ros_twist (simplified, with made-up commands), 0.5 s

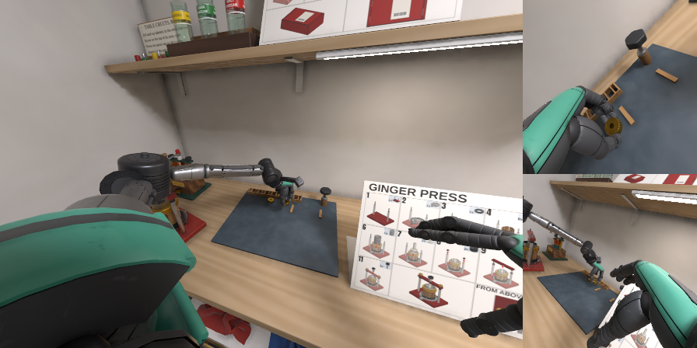R 375 1 271, -4 64 -77, 49 68 54, 96, tips 15 -12 123, 21 106 124, 4 106 125, -13 107 122, -28 104 102. L 559 428 70, 1 0 -100, -97 -23 -1, 21, tips 15 -29 124, 24 -66 125, 6 -65 125, -10 -41 58, -22 -40 52. Base. Head 46 26. Camera 98 66 527, 59 64 -48, 71 -70 -5

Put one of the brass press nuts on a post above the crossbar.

right_twist: {linear: {x: 0.000, y: 0.000, z: 0.000}, angular: {x: 0.00, y: 0.00, z: 0.00}}
right_gripper: {position: 0.096}
right_thumb: {thumb_x: 0.000, thumb_y: 0.000, thumb_z: 0.000}
right_index: {index_x: 0.000, index_y: 0.000, index_z: 0.000}
right_middle: {middle_x: 0.000, middle_y: 0.000, middle_z: 0.000}
right_ring: {ring_x: 0.000, ring_y: 0.000, ring_z: 0.000}
right_little: {little_x: 0.000, little_y: 0.000, little_z: 0.000}
left_twist: {linear: {x: -0.181, y: 0.099, z: 0.094}, angular: {x: 0.00, y: 0.01, z: 0.12}}
left_gripper: {position: 0.007}
left_thumb: {thumb_x: -0.002, thumb_y: 0.012, thumb_z: 0.003}
left_index: {index_x: 0.001, index_y: -0.007, index_z: 0.004}
left_middle: {middle_x: 0.002, middle_y: -0.008, middle_z: 0.003}
left_ring: {ring_x: -0.002, ring_y: -0.003, ring_z: -0.002}
left_little: {little_x: -0.001, little_y: -0.002, little_z: -0.003}
cmd_vel: {linear: {x: 0.000, y: 0.000}, angular: {z: 0.000}}
head: {pan: 0.00, tilt: 0.00}
